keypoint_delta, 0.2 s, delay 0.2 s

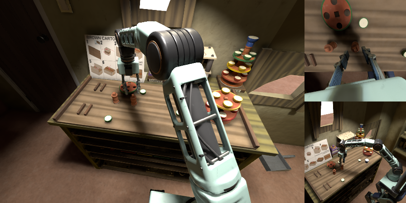R -111 478 565, 0 100 0, 99 0 10, 51. Base. Head 8 45. Camera 605, 0 71 71, 100 0 0

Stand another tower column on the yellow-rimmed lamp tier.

R500505500500501500500501500 E500500
